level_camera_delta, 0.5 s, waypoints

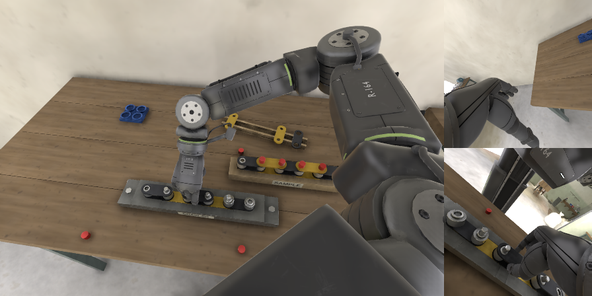R -58 469 233, 1 100 -1, -17 -1 -99, 14, tips 12 21 104, 13 57 105, 5 38 53, -8 36 47, -18 35 43. L -566 221 61, 0 100 0, 54 0 -84, 81, tips 13 10 103, 18 -89 104, 3 -90 105, -11 -90 102, -24 -88 86. Base. Head -33 51. Camera 523, 0 78 62, 100 0 0

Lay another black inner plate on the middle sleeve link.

R500499501500500500504t500497500i500503500m500500500r500500500l500500500 L500500500 B500500500
